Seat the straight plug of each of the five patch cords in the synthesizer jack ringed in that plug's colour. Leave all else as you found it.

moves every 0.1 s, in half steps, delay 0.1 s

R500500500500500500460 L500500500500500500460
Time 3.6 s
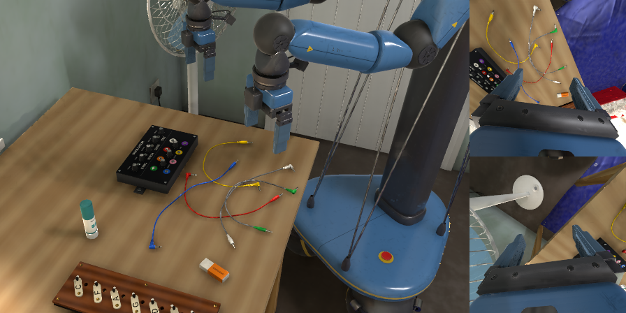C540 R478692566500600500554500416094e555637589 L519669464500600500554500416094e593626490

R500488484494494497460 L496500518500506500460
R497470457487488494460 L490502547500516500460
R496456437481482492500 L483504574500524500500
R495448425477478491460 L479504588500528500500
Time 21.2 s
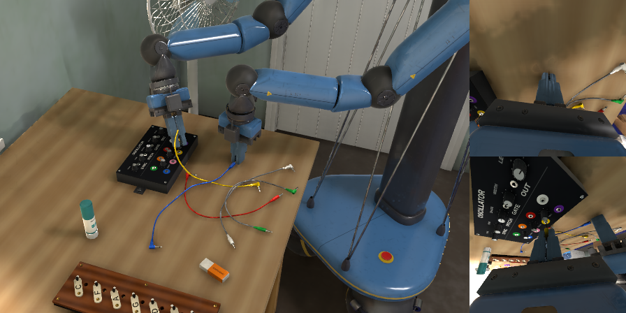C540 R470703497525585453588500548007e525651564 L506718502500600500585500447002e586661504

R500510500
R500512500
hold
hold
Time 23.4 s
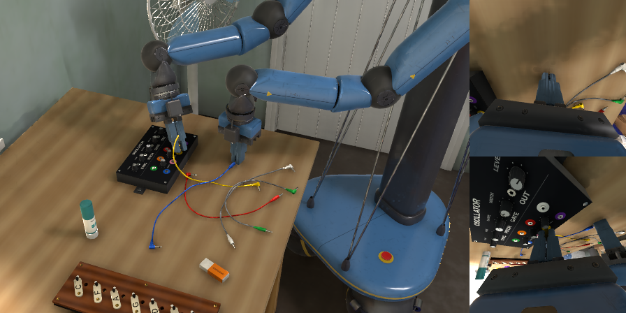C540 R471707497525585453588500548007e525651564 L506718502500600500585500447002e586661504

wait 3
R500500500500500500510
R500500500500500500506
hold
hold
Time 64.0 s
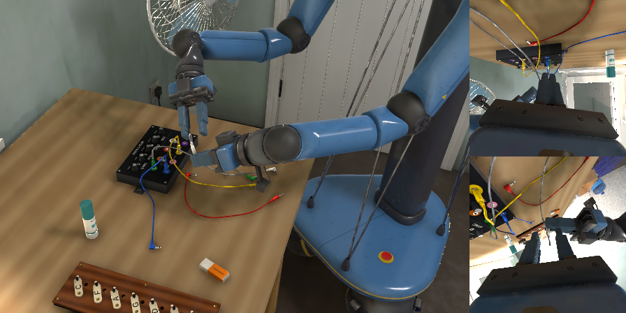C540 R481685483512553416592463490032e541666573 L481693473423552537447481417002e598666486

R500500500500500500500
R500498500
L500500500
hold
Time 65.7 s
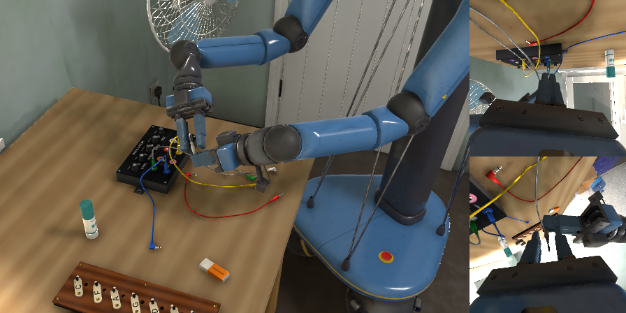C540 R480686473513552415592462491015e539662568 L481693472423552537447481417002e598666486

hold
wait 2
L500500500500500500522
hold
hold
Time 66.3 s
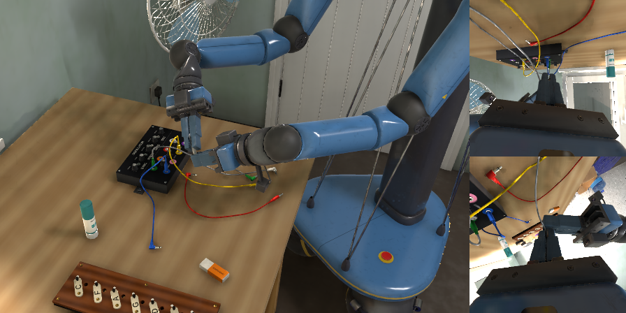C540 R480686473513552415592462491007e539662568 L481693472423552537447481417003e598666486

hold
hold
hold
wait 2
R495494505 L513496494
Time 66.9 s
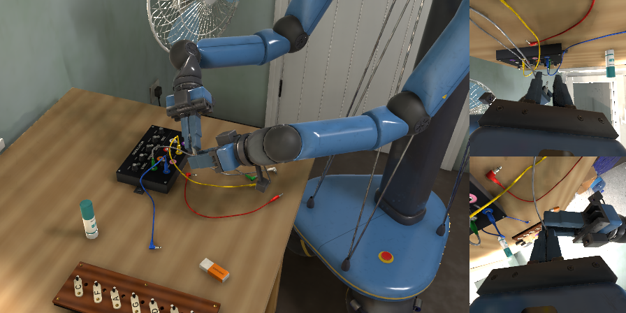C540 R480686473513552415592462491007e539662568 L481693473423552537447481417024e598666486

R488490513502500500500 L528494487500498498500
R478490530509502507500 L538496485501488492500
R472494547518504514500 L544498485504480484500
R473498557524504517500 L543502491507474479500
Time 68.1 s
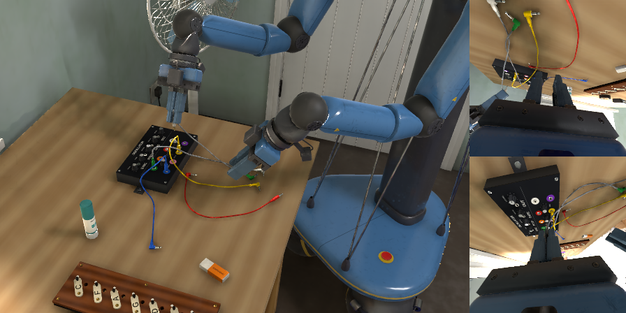C540 R465695507486583445597499474007e542666576 L505696467441581508493505400024e609672493

R492540517 L531510498505472474500
R497522506502500500500 L531512498505472474500
L531512498507472475500
L531512498507472475500
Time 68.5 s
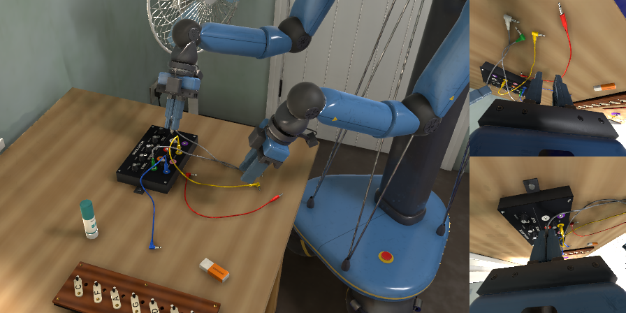C540 R464700510485583446596500473007e542667577 L511699467457590501516508402024e607672494

L531512498507472475500
R502500500 L529512498507472477500
L529512498505472476500
L530514500505472474500
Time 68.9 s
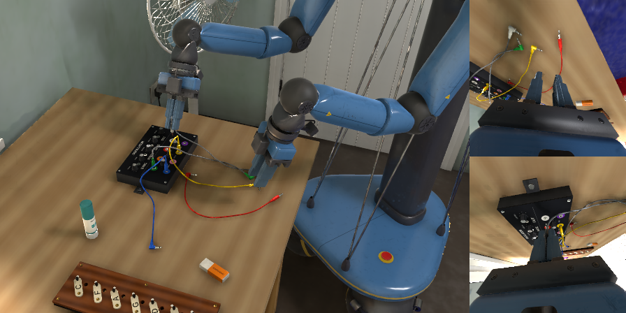C540 R464700510485583446596500473007e543667577 L518702466474597497539508408024e604670493

L530516500507472475500
L529518498507472477500
L527520497507472477500
L522522499504478480500
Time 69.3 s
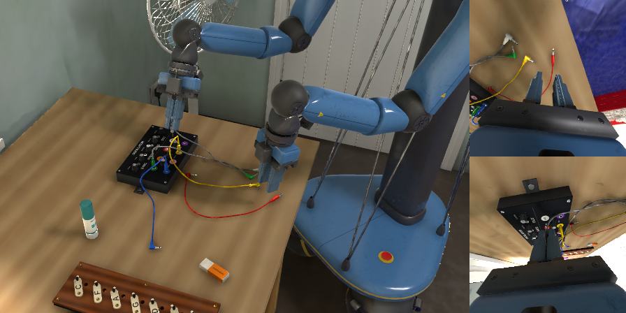C540 R464700509485583446596500473007e542667577 L524706465493600499559503419024e601669492

L516520500504484486500
L510512501501492492500
hold
L500500500500500500500
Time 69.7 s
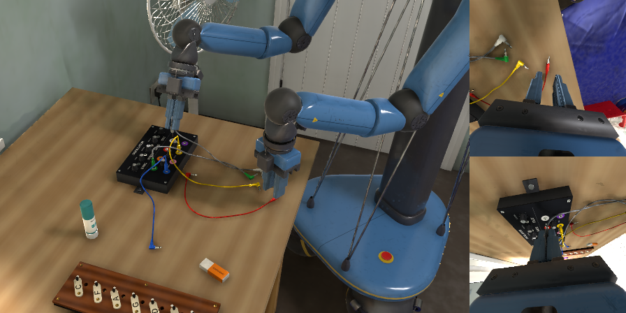C540 R464700509485583446596500473007e542667577 L526709465500600500565500424024e600668492

hold
hold
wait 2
R500504500 L514508516500496500500
R498510500498500500500 L529518530500494500500
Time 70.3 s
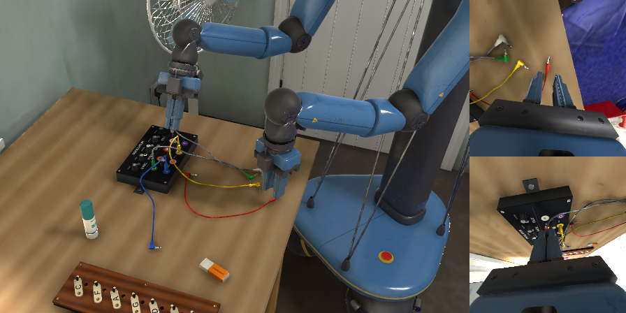C540 R464701509485583446596500473007e542667577 L527710467500600500566500425024e601669493

R500512500 L530526532500494500500
R502510500 L525532527
R500508500 L516530516
R500508500 L507522507500500500476
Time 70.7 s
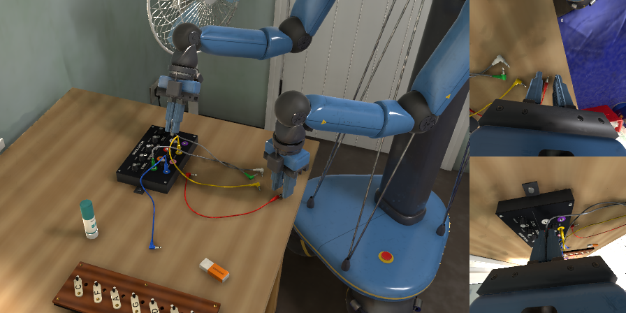C540 R464703509485583446596500473007e543668577 L533716472500600500568500426024e608672496

R500510500 L502510502
R500512500
R500510500
hold
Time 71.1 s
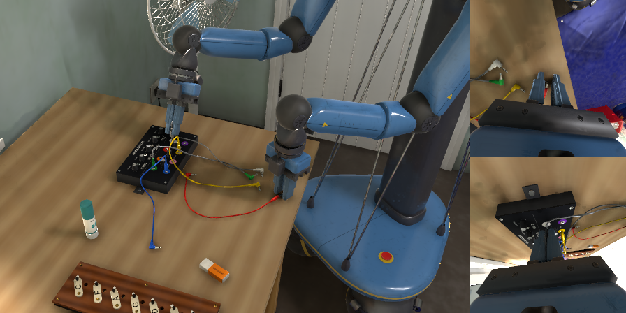C540 R464704510485582445596500473007e543668578 L533717473500600500568500426003e608672496

hold
hold
hold
hold
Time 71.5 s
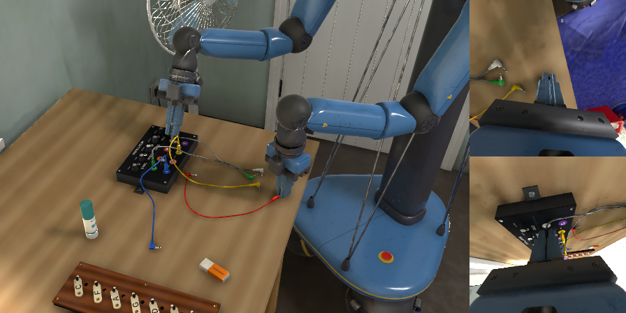C540 R464705510485583446596500473007e543668578 L533717472500600500568500426002e608672496

R502510500
R504518502502500498500
R503524504
R503528504504500497500
hold
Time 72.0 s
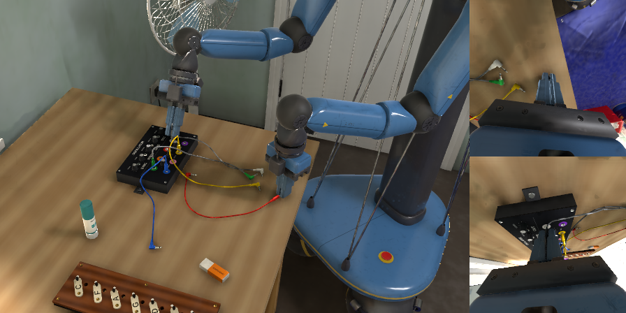C540 R464706510485582445596500473007e543668578 L533717472500600500568500426002e608672496

R504518502
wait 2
R502508500502500498500
R500500500500500500500
R500498500
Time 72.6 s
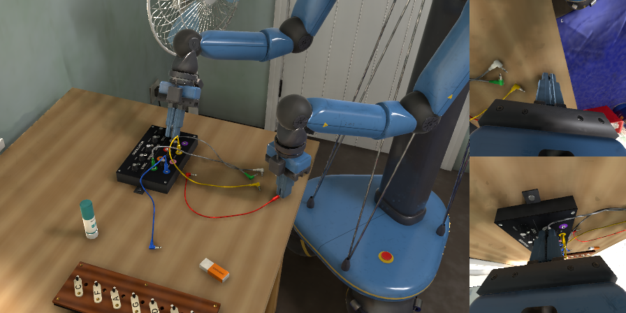C540 R464707510485583446596500473007e544668578 L533717472500600500568500426002e608672496

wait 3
R500496500
hold
hold
R500494500500500500510
R500494500500500500506
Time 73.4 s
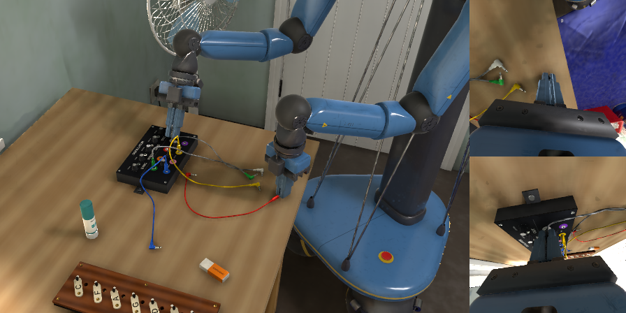C540 R464707510485583446596500473007e543668578 L533717472500600500568500426002e608672496

hold
hold
hold
hold
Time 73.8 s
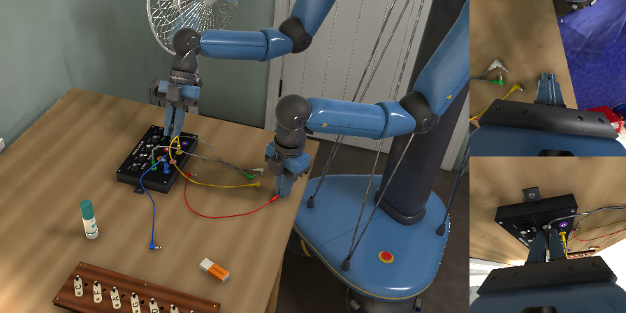C540 R464706510485583446596500473013e543668578 L533717472500600500568500426002e608672496

hold
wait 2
R502502500
hold
R502502500
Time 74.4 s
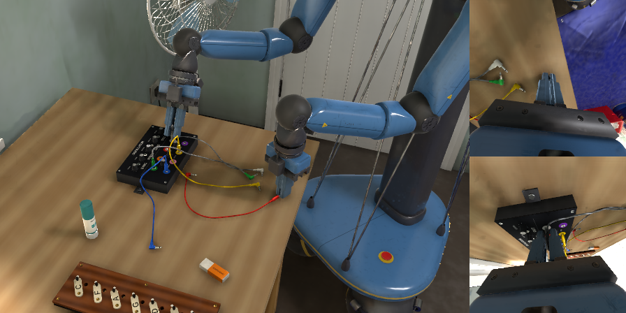C540 R464706510485583446596500473013e543668578 L533717472500600500568500426002e608672496

hold
R500500500
hold
R500496502 L500498500
R503480510 L500488500
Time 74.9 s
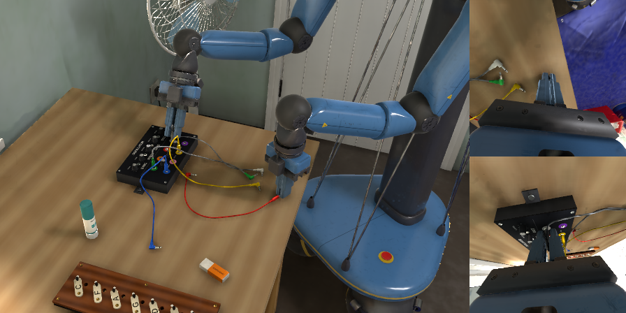C540 R464706510485583446596500473013e543668578 L533717472500600500568500426002e608672496

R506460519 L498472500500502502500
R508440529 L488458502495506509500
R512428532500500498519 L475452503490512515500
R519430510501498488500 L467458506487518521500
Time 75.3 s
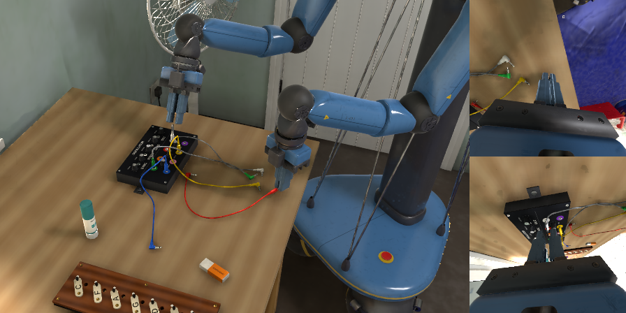C540 R466694515485583446596500473013e544669580 L530709473494600496564501423002e608672497

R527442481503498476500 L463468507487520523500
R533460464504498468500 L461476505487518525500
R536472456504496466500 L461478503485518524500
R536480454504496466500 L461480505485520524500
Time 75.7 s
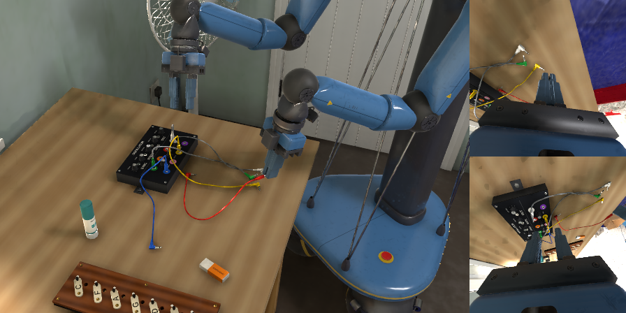C540 R473685509504585448595480475032e537663574 L522703474475596488552503414002e610673499

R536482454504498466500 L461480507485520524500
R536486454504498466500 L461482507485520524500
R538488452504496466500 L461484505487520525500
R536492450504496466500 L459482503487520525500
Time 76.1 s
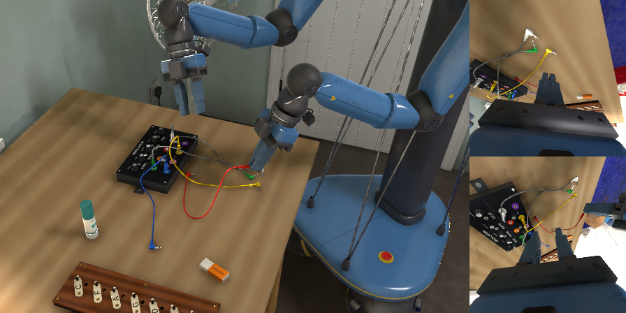C540 R481682499527583451587457475032e530656567 L513699476456588484537502407002e613674501

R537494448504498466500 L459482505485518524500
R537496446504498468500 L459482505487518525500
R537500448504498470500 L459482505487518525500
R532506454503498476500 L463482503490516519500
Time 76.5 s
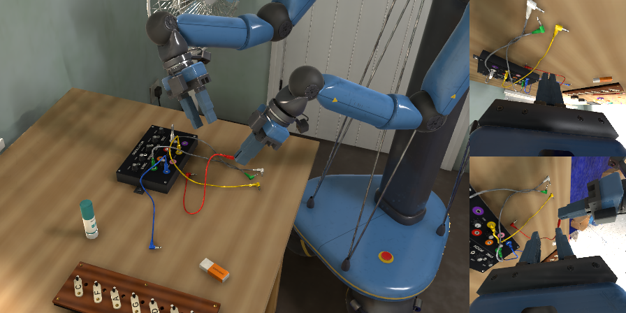C540 R489681487548575454574438475032e526648559 L504695477438577483524497403002e615675501

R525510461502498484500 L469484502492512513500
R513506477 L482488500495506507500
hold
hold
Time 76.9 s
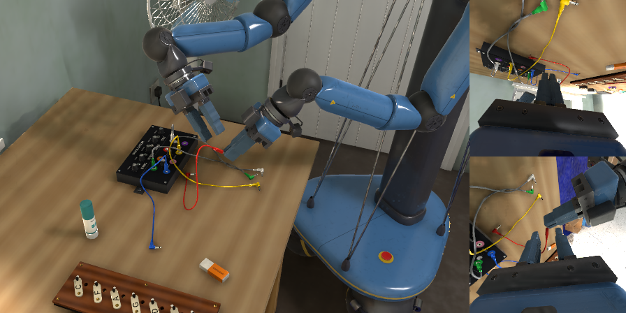C540 R492683481554572455570433475032e525645555 L499693477432572483519495402002e614675501

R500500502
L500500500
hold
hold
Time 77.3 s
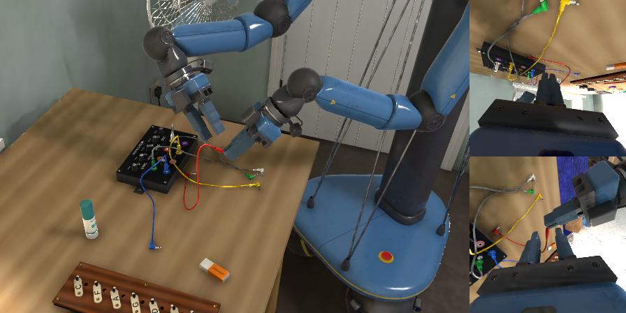C540 R492683481553572455570433475032e525645555 L499693477432572483519495402002e614675501

hold
hold
hold
hold
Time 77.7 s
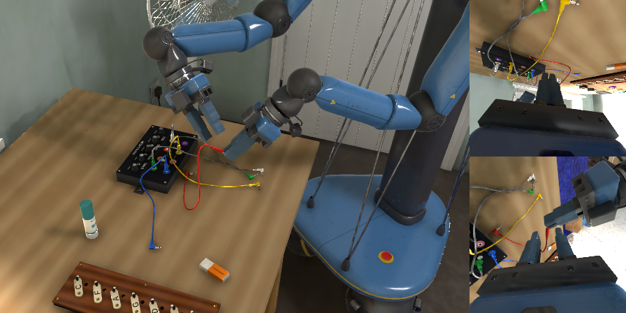C540 R492683481553572455570433475032e525645555 L499693477432572483519495402002e614675501

hold
hold
hold
hold
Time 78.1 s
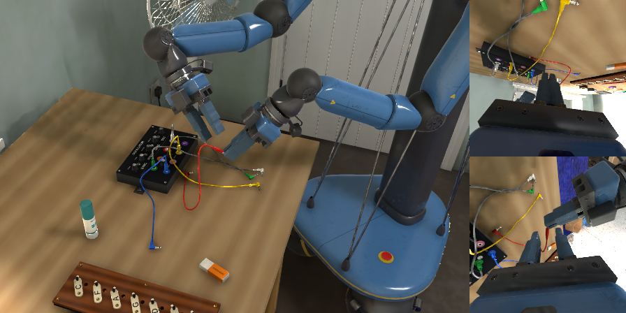C540 R492683481553572455570433475032e525645555 L499693477432572483519495402002e614675501

hold
hold
hold
hold
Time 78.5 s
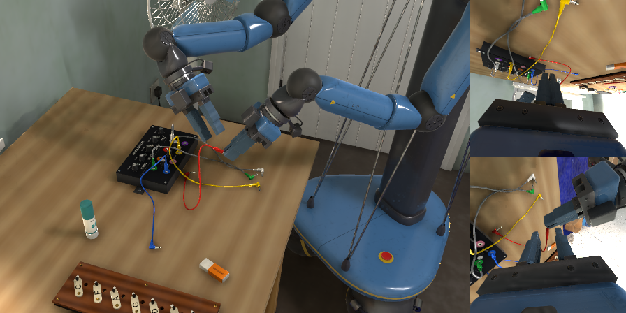C540 R492683481553572455570433475032e525645555 L499693477433572483519495402002e614675501

hold
hold
hold
hold
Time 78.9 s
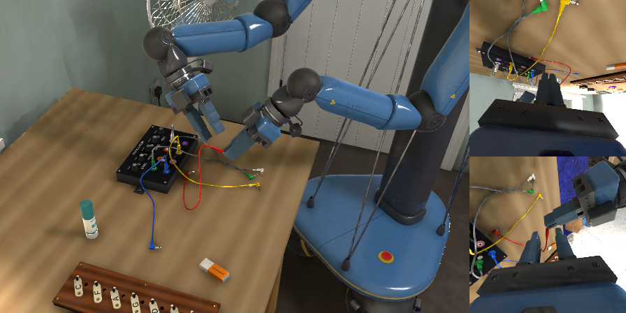C540 R492683481553572455570433475032e525645555 L499693477433572483519495402002e614675501

hold
hold
hold
hold
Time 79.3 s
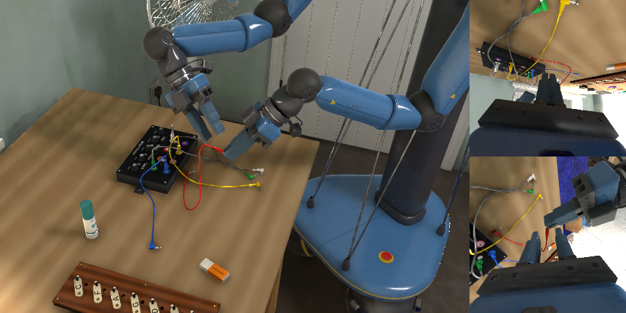C540 R492683481553572455570433475032e525645555 L499693477433572483519495402002e614675501

hold
hold
hold
hold
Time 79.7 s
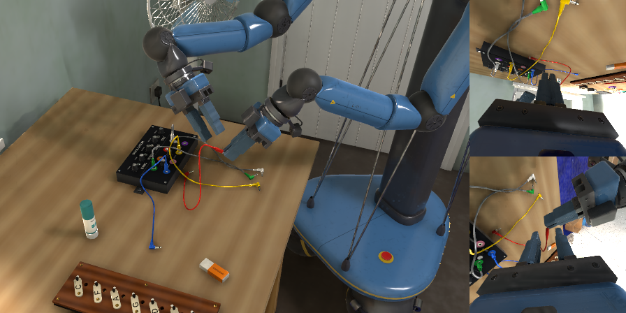C540 R492683481553572455570433475032e525645555 L499693477433572483519495402002e614675501

hold
hold
hold
hold
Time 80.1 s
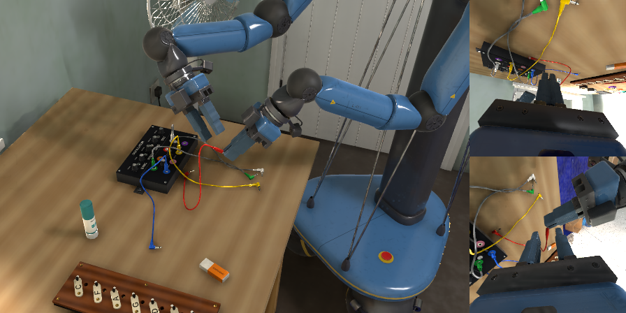C540 R492683481553572455570433475032e525645555 L499693477433572483519495402002e614675501

hold
hold
hold
hold
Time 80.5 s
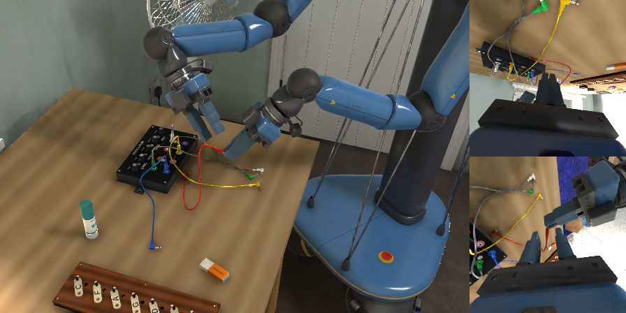C540 R492683481553572455570433475032e525645555 L499693477433572483519495402002e614675501

hold
hold
R505510489500500496500 L500500500499500510500
R509520475501500494500 L498502500496500518500
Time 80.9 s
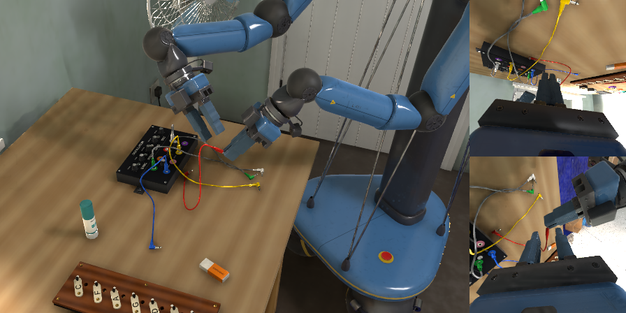C540 R492684480554571455569432475032e524644555 L499693477431570483519495402002e615675501

R512522471501500494500 L498502500496500518500
R509520475501500494500 L498502500498500514500
R508516481 L500502500499500508500
R505510489500500498500
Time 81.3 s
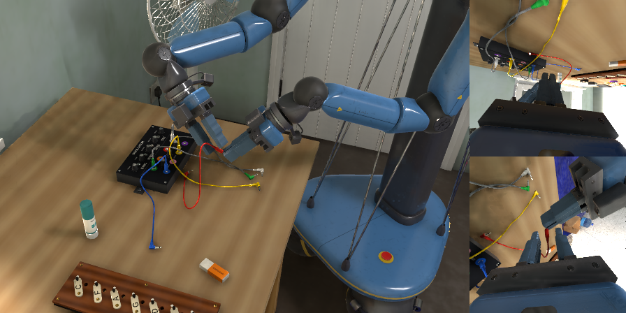C540 R494688475557569456566429475032e523639550 L499694477424562482520495402002e620676502

R503506494 L500498500
hold
hold
R500500500502500500468
